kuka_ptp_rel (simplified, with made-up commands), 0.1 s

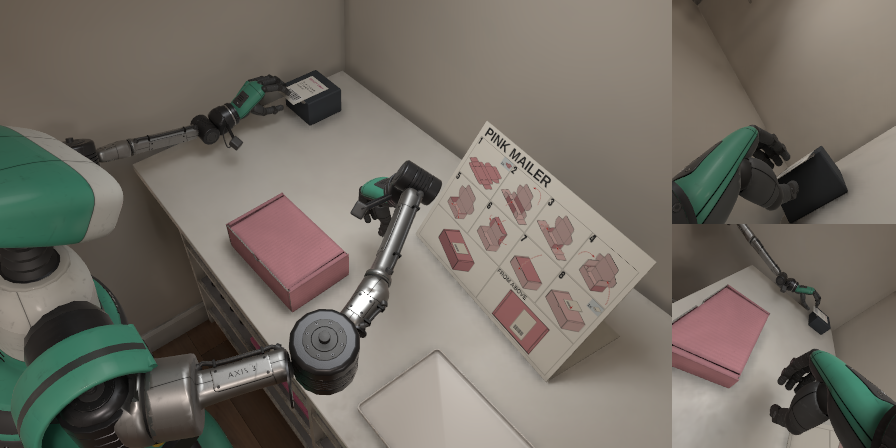R joints 100 27 -82 59 114 -72 -55, 636 -79 943, 3 -1 -100, 13 99 0, 29, tips 15 25 124, 21 69 125, 4 69 125, -13 69 121, -27 72 109. L joints 55 51 -50 56 63 22 4, 754 456 879, 88 0 -48, -48 -1 -88, 30, tips 15 -24 125, 21 -69 125, 4 -69 125, -12 -70 122, -27 -72 109. Torso joints 191. Base. Camera 124 -671 1820, 38 54 -75, 80 -60 -2

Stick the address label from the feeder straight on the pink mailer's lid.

R: GRIP(28.9)
L: PTP_REL {A1 1.66, A2 -1.19, A3 -1.45, A4 -2.48, A5 -1.43, A6 0.50, A7 1.83}
L: GRIP(26.1)
L: SET_thumb({thumb_x 0.0, thumb_y 1.7, thumb_z 1.0})
L: SET_index({index_x 0.0, index_y -0.9, index_z 0.0})
